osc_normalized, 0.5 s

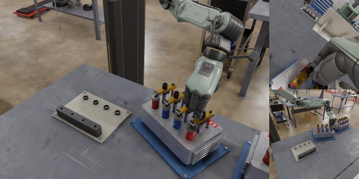R 831 -242 195, 0 -3 -100, 41 -91 3, 0, tips 13 43 148, 22 69 149, 8 54 83, -13 51 74. Base. Camera 1205 -686 703, -69 39 -61, 50 87 -1

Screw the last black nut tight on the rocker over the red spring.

[0.000, 0.000, 0.000, 0.000, 0.000, 0.000, 0.96, -0.104, 0.025, 0.001, 0.085, -0.015, -0.004, 0.000, 0.000, 0.000, 0.000, 0.000, 0.000, 0.000, 0.000, 0.002]
